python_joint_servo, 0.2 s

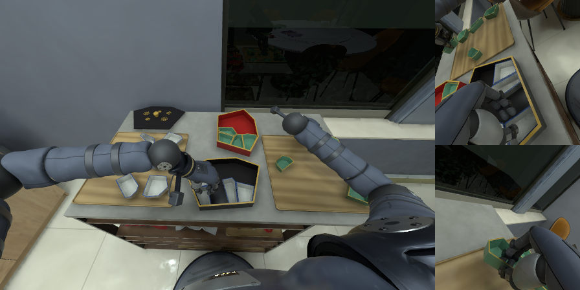R joints 18 54 -19 109 3 -105 85, 491 -506 878, 9 -27 -96, 30 -91 28, 0, tips 15 40 124, 23 53 125, 6 54 125, -10 40 59, -21 40 53. L joints 82 25 -98 117 77 -54 1, 360 -41 871, 2 12 -99, 4 99 13, 13, tips 16 -33 124, 24 -61 125, 7 -61 125, -10 -40 65, -22 -40 60. Torso joints 662. Base. Head -16 49. Camera 124 -22 1370, 63 -18 -75, -27 -96 0
right.servo_j([0.314, 0.940, -0.336, 1.905, 0.048, -1.830, 1.486])
right.gripper.move(0.000)
right.move_thumb(0.015, 0.040, 0.124)
right.move_index(0.023, 0.053, 0.125)
right.move_middle(0.006, 0.054, 0.125)
right.move_ring(-0.010, 0.040, 0.059)
right.move_little(-0.021, 0.040, 0.053)
left.servo_j([1.429, 0.436, -1.703, 2.045, 1.345, -0.939, 0.016])
left.gripper.move(0.013)
left.move_thumb(0.016, -0.033, 0.124)
left.move_index(0.024, -0.061, 0.125)
left.move_middle(0.007, -0.061, 0.125)
left.move_ring(-0.010, -0.040, 0.065)
left.move_little(-0.022, -0.040, 0.060)
torso.move(0.662)
base.move(0.000, 0.000, 0.000)
head.move(-0.271, 0.854)

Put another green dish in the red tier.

right.servo_j([0.494, 0.809, -0.470, 1.824, -0.042, -1.950, 1.483])
right.move_thumb(0.017, 0.052, 0.120)
right.move_index(0.022, 0.046, 0.123)
right.move_middle(0.006, 0.048, 0.122)
right.move_ring(-0.010, 0.041, 0.057)
right.move_little(-0.021, 0.041, 0.052)
left.servo_j([1.461, 0.530, -1.703, 2.079, 1.427, -0.949, -0.194])
left.move_little(-0.021, -0.040, 0.060)
torso.move(0.661)
